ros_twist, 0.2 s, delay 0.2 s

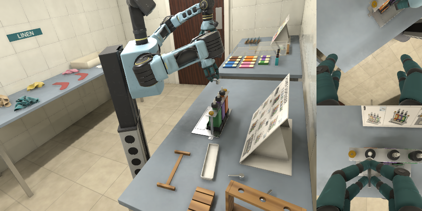R 415 83 243, 31 -16 -94, -47 -88 -1, 0, tips 19 -3 127, 19 6 127, -19 9 131, -19 -8 131. L 438 288 401, 0 0 -100, -93 -36 0, 112, tips 19 66 131, 19 -67 131, -19 -66 131, -19 66 131. Base. Camera 153 -1004 686, -7 89 -46, 99 -1 -17

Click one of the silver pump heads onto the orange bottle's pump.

right_twist: {linear: {x: 0.047, y: -0.029, z: -0.029}, angular: {x: -0.16, y: -0.34, z: -0.09}}
right_gripper: {position: 0.000}
right_thumb: {thumb_x: 0.000, thumb_y: -0.063, thumb_z: 0.030}
right_index: {index_x: 0.000, index_y: 0.085, index_z: 0.052}
right_middle: {middle_x: 0.000, middle_y: 0.089, middle_z: 0.055}
right_ring: {ring_x: 0.000, ring_y: -0.084, ring_z: 0.055}
left_twist: {linear: {x: 0.000, y: 0.000, z: 0.000}, angular: {x: 0.00, y: 0.00, z: 0.00}}
left_gripper: {position: 0.111}
left_thumb: {thumb_x: 0.000, thumb_y: 0.000, thumb_z: 0.000}
left_index: {index_x: 0.000, index_y: 0.000, index_z: 0.000}
left_middle: {middle_x: 0.000, middle_y: 0.000, middle_z: 0.000}
left_ring: {ring_x: 0.000, ring_y: 0.000, ring_z: 0.000}
cmd_vel: {linear: {x: 0.000, y: 0.000}, angular: {z: 0.00}}
